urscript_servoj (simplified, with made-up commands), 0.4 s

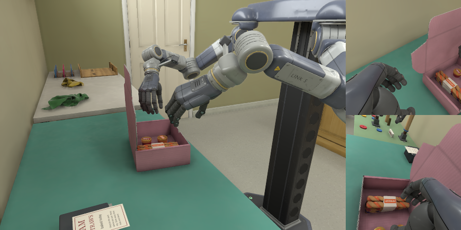R joints 42 58 -62 79 79 -75 -21, 548 -130 174, -14 19 -97, 65 75 5, 55, tips 15 12 124, 21 82 126, 4 82 126, -13 82 122, -28 84 109. L joints 46 68 -58 75 85 -73 6, 590 181 258, -15 -44 -88, -93 36 -2, 45, tips 15 -17 124, 21 -78 126, 4 -77 125, -12 -78 121, -28 -80 110. Torso joints 592. Base. Camera 891 715 485, -41 -84 -35, -90 44 0
right: servoj([0.7301, 1.0187, -1.0804, 1.3783, 1.3809, -1.3055, -0.3743])
right: rq_move(108)
right: set_thumb([0.015, 0.012, 0.124])
right: set_index([0.021, 0.082, 0.126])
right: set_middle([0.004, 0.082, 0.126])
right: set_ring([-0.013, 0.082, 0.122])
right: set_little([-0.028, 0.084, 0.109])
left: servoj([0.8033, 1.1899, -1.0193, 1.3062, 1.4792, -1.2805, 0.0966])
left: rq_move(134)
left: set_thumb([0.015, -0.017, 0.124])
left: set_index([0.021, -0.078, 0.126])
left: set_middle([0.004, -0.077, 0.125])
left: set_ring([-0.012, -0.078, 0.121])
left: set_little([-0.028, -0.080, 0.110])
set_torso([0.592])
set_base([0.000, 0.000, 0.0000])

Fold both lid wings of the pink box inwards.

right: servoj([0.9379, 0.9825, -1.0172, 1.5462, 1.3653, -1.3644, -0.1391])
right: rq_move(109)
right: set_index([0.021, 0.081, 0.125])
right: set_middle([0.004, 0.082, 0.125])
right: set_ring([-0.013, 0.083, 0.122])
right: set_little([-0.028, 0.085, 0.109])
left: servoj([0.5424, 1.2629, -0.9261, 0.9803, 1.5231, -1.1831, 0.1808])
left: rq_move(133)
set_torso([0.593])
set_base([0.000, 0.000, 0.0001])
